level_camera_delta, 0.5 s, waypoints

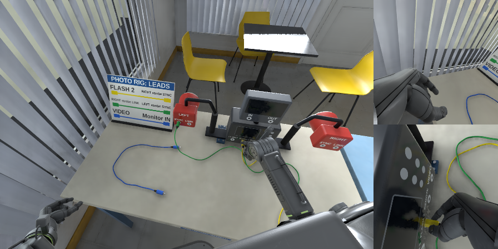R 257 628 415, -37 50 78, 61 76 -20, 0, tips 10 32 103, 13 52 106, 6 38 53, -9 36 47, -18 35 43. L -352 556 150, 37 63 68, 93 -17 -34, 15, tips 12 -20 104, 12 -59 105, 6 -37 63, -8 -34 56, -18 -33 50. Base. Head -15 50. Camera 685, 0 77 64, 100 0 0

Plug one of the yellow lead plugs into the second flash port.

R499502496501500500499t507525488i506469484r500500500l500500500 L500501502500500500501t500500500i500500500m500500500r500500500l500500500 B500500500 E500499
